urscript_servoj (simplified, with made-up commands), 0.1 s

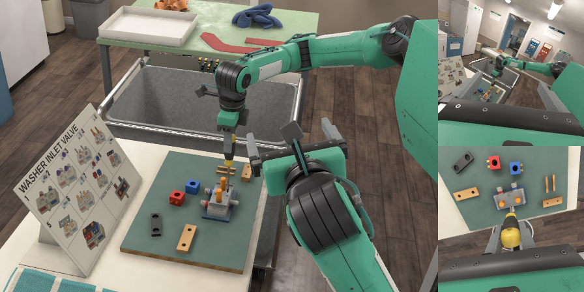R joints 33 60 -37 117 68 -100 -109, 482 -356 244, -1 1 -100, -48 -88 0, 31. L joints 44 22 -6 109 -66 86 -19, 519 123 595, -14 -99 -7, -97 12 21, 110. Torso joints 861. Base. Camera 786 742 1028, -20 -80 -57, -98 22 4
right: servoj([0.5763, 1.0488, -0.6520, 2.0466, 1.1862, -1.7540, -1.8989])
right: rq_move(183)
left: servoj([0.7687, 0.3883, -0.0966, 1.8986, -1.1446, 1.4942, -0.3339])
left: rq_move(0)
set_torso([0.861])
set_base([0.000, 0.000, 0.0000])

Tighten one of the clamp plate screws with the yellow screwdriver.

right: servoj([0.5763, 1.0421, -0.6618, 2.0372, 1.1729, -1.7539, -1.9022])
right: rq_move(205)
